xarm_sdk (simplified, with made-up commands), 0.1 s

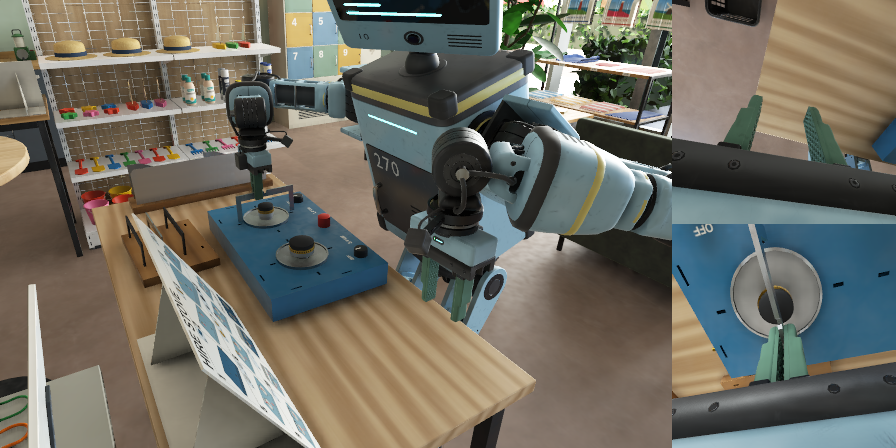R 357 -252 138, -1 0 -100, 3 100 0, 3. L 341 403 216, 0 1 -100, 6 -100 -1, 46. Base. Camera 745 779 614, -46 -76 -46, -86 52 0
right.set_servo_cartesian([356.8, -251.9, 138.5, -180.0, -0.5, 178.3])
right.set_gripper_position(24)
left.set_servo_cartesian([340.5, 403.2, 215.7, -179.4, 0.1, 3.7])
left.set_gripper_position(353)
base.move(0.0, 0.0, 0.0)

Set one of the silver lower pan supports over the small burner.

right.set_servo_cartesian([356.4, -257.0, 135.7, -180.2, -0.2, 178.3])
right.set_gripper_position(0)
left.set_servo_cartesian([340.3, 403.1, 215.7, -179.4, 0.1, 3.6])
